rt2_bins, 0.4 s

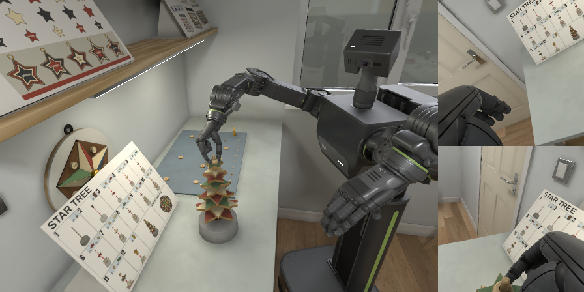R 573 89 286, -17 47 -87, 94 35 0, 9, tips 13 24 104, 14 53 105, 6 38 53, -9 36 47, -18 35 43. L 363 438 345, 0 0 -100, -100 0 0, 81, tips 13 10 103, 18 -89 104, 3 -90 105, -11 -90 102, -24 -88 86. Base. Camera 635 746 704, -11 -86 -49, -99 15 -5

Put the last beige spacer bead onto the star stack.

0 128 128 128 128 128 128 208 127 120 129 127 136 129 128 128 128 128 128 128 128 128 128 128 128 128 128 128 128 0 128 128 128 128 128 128 128 128 128 128 128 128 128 128 128 128 128 128
